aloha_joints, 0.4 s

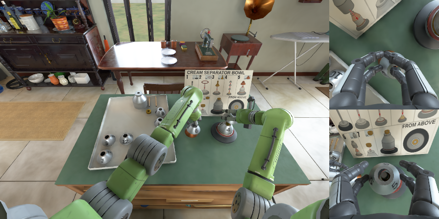R joints 31 -22 82 57 59 -98 96, 593 -361 154, 70 15 -70, 4 -98 -17, 70, tips 19 -43 147, 18 43 147, -18 45 146, -18 -46 147. L joints -33 35 46 19 33 -101 114, 615 -164 75, 21 -18 -96, -65 -76 0, 0, tips 18 6 146, 18 -7 146, -18 -10 146, -18 9 145. Torso joints 725. Base. Camera 115 -2 693, 70 0 -72, 0 -100 0
[-0.583, 0.607, 0.800, 0.338, 0.580, -1.770, 1.993, 0.00, 0.018, 0.006, 0.146, 0.018, -0.007, 0.146, -0.018, -0.010, 0.146, -0.018, 0.009, 0.145, 0.538, -0.381, 1.433, 0.997, 1.037, -1.705, 1.676, 0.55, 0.019, -0.043, 0.147, 0.018, 0.043, 0.147, -0.018, 0.045, 0.146, -0.018, -0.046, 0.147, 0.725, 0.000, 0.000, 0.000]

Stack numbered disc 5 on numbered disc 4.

[-0.583, 0.606, 0.801, 0.339, 0.580, -1.769, 1.992, 0.00, 0.018, 0.003, 0.144, 0.018, -0.004, 0.145, -0.018, -0.008, 0.145, -0.018, 0.007, 0.144, 0.540, -0.378, 1.348, 1.047, 1.022, -1.667, 1.643, 0.55, 0.019, -0.043, 0.147, 0.018, 0.043, 0.147, -0.018, 0.033, 0.145, -0.018, -0.030, 0.146, 0.725, 0.000, 0.000, 0.000]
